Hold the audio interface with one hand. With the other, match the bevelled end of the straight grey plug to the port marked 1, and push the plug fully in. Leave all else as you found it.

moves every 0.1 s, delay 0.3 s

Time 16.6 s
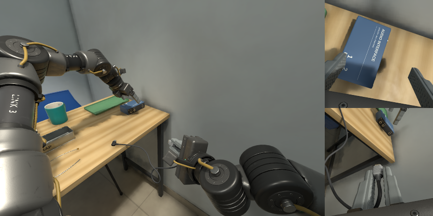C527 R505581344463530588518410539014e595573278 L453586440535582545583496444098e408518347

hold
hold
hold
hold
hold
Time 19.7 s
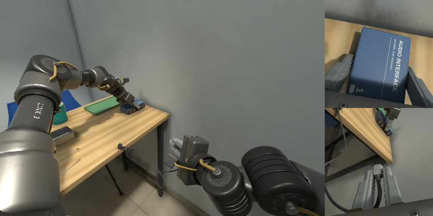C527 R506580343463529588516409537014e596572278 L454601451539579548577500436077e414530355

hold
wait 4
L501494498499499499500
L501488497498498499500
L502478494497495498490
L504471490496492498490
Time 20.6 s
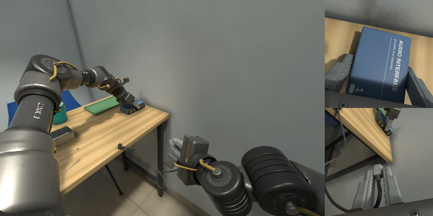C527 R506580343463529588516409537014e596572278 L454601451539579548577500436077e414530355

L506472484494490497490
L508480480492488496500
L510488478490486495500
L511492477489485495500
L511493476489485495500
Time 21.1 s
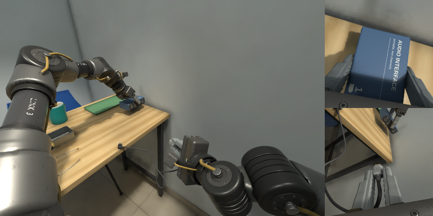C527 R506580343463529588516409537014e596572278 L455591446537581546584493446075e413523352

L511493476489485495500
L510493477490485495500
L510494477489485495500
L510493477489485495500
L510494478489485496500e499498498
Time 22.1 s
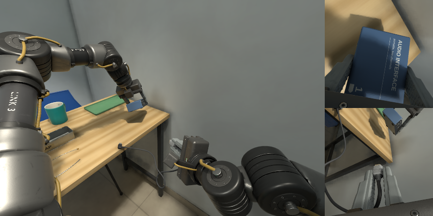C527 R506580343463529588516409537014e596572278 L466585423531590531594466505075e411516347

L508496481489485495500
L509497482489485495500
L509498482489485495500
L508498483490485495500
L508498483490485495500
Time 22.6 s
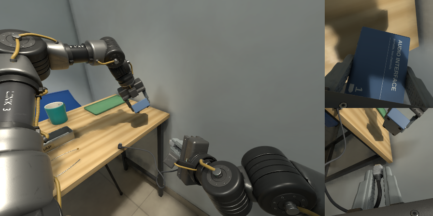C527 R506580343463529588516409537014e596572278 L470583413531592523584462538075e410514346

L508498483489485495500
L508500484489485495500
L508501484489486495500
L507501484489485495500
L508500484490485495500
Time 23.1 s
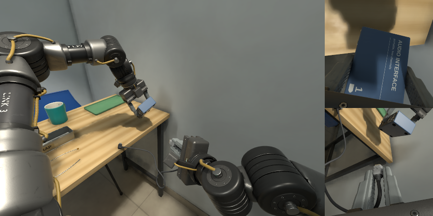C527 R506580343463529588516409537014e596572278 L475582404535593514566466567075e409516346

L508501484490485495500
L508502484489485495500
L508503485489485495500
L508503484489485494500
L508503483490485494500
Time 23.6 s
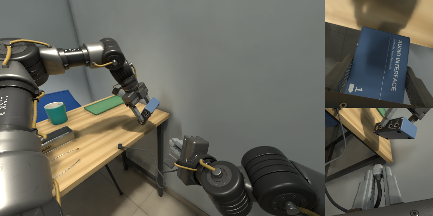C527 R506580343463529588516409537014e596572278 L479584395541591506539477589075e405520347

L509503482490485495500
L510503481489485495500
L510503480489485495500
L510503479489485495500
L510503478490485495500
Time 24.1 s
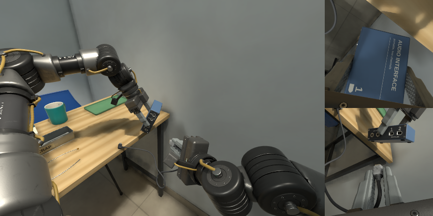C527 R506580343463529588516409537014e596572278 L484586387547588502513491599075e401525347

L511503478490485495500e489516499
L511502477490485494500
L511502476489486495500
L511501476490487495500
L510501478492488496500
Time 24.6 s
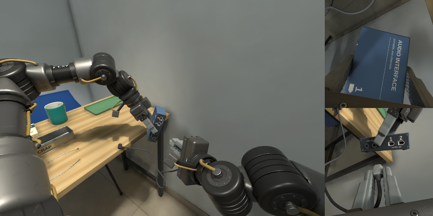C527 R506580343463529588516409537014e596572278 L489588376555584500485510598075e396531346

L507500484494491497500
L504499490496494498500
L502499495
L501499499499500499500
L500499500
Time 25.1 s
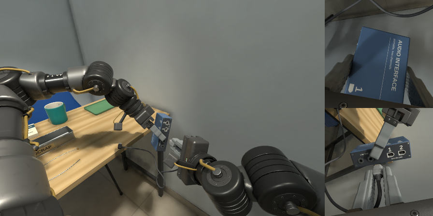C527 R506580343463529588516409537014e596572278 L495589365561579500464528589075e392536345

hold
R500499500
R500497503
R500495508
R499493515
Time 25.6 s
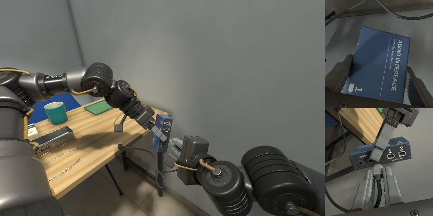C527 R506580343463529588516409537014e596572278 L495590364562578499463530588075e392536345

R498492519
R497493518
R497496514501501500500
R498499509
R498501505
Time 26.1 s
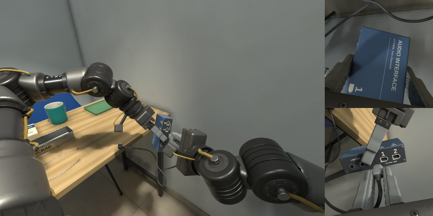C527 R505578349463530588516409538014e595571279 L495589364562578499463530588075e392536345

hold
hold
hold
hold
hold
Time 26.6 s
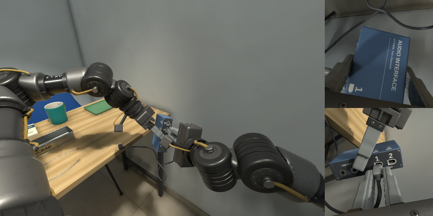C527 R504577354464529589517408537014e593570280 L495589364562578499464530588075e392536345

R501499499
hold
hold
R500499500
hold
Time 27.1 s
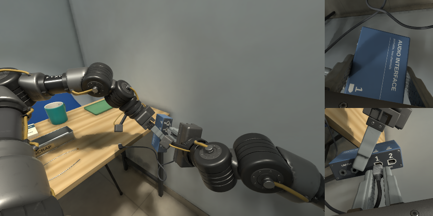C527 R504577354464529589517408537014e593570279 L495589364562578499464530588075e392536345

hold
R500500500
R499500501
R498500502
R498501502
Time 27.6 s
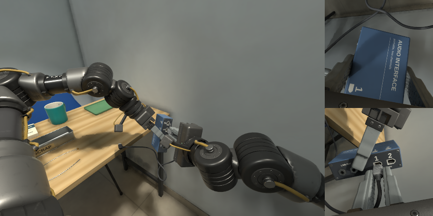C527 R504577354464529589517408537014e593570280 L495589364562578499463530588075e392536345

R499501502
R499501503
hold
R499500502
hold
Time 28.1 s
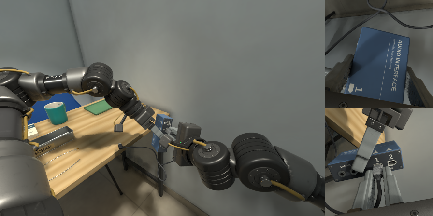C527 R503577355464529589517408537014e592571280 L495589364562578499463530588075e392536345

hold
hold
R499500501501499499500
R499500501501499498500
R499500501501499498500
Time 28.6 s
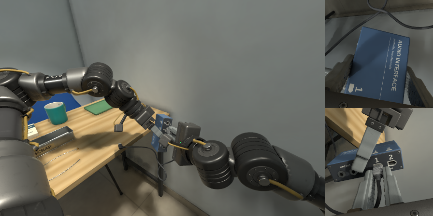C527 R503577356464529589517408537014e592571280 L495590365562579500463530588075e392536345

R499500501502499497500
hold
hold
R499500501
hold
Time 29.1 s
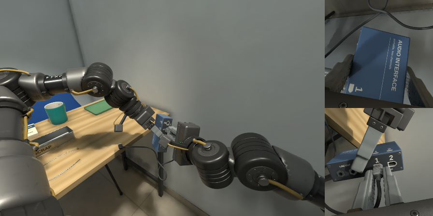C527 R503578356464529589513407535014e592570280 L495590365562578500463530588075e392536345

hold
hold
R499500502
R498501504
R497502506499499500500
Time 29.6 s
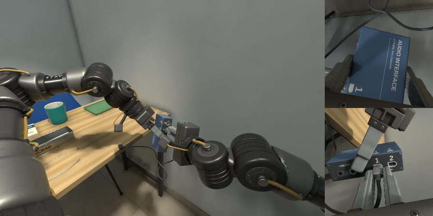C527 R503578356464528589512407535014e592570280 L495590365562578500463530588075e392536345

R496503508 L501498497501501499500
R495503510499499500500
R495503511
R495503510 L503497495
R496503509500499500500e496496502
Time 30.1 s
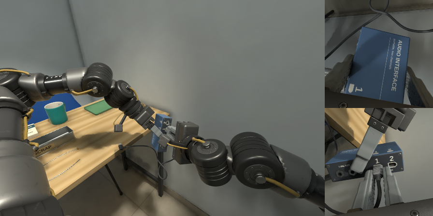C527 R502578357463529588512407536014e592570280 L494590365562578501462530587075e392536345

R496503508e497496502
R497502506e497497502
R498502504500501500500e497496502
R499501501e499493501
R501499497501501500500e501493499
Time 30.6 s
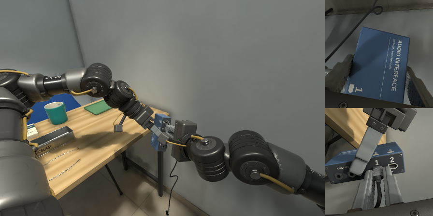C527 R502579360461530587511408536015e591568281 L494590366562578501460530587075e391537345

R502498494501501500500e502498499
R502498493
R502498494
R501498495500500500500
R501499496
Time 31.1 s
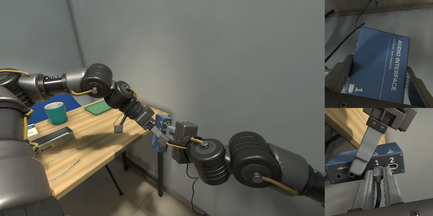C527 R502578358463529588512407535014e592566280 L495590364562578500463529588075e392536345

R501499497
hold
hold
hold
hold
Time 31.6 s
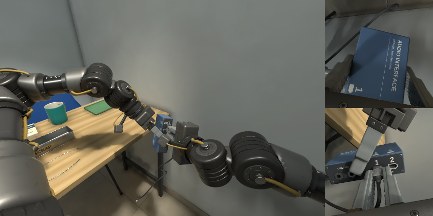C527 R503578357464529589512407535014e592566280 L495589364563578500464529589075e392536345

hold
hold
hold
hold
hold
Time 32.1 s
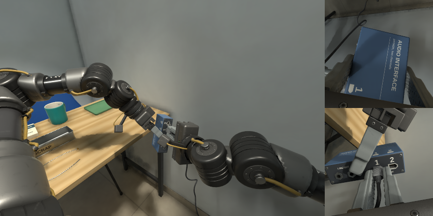C527 R503578357464529589512407535014e592566280 L495589364563578500464529589075e392536345

hold
hold
hold
hold
hold
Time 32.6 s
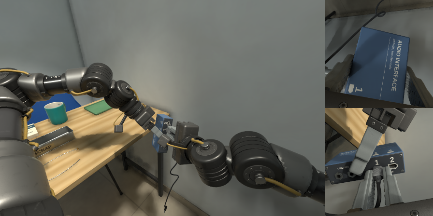C527 R503578357463529589512407535014e592566280 L495589364563578500464529589075e392536345

hold
hold
hold
hold
hold
